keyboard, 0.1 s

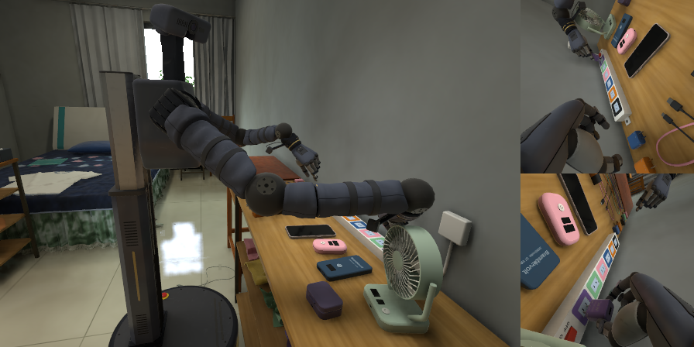R 395 358 635, 51 85 13, -21 -2 98, 12, tips 15 32 123, 15 73 124, 7 45 62, -10 43 56, -22 42 51. L 223 304 1036, 46 86 20, -41 0 91, 27, tips 15 -17 125, 15 -76 125, 7 -43 74, -10 -40 66, -22 -39 59. Base. Camera 442, 1 28 96, 100 -3 0

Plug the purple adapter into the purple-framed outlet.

R> f2 w1 x12 L> x1
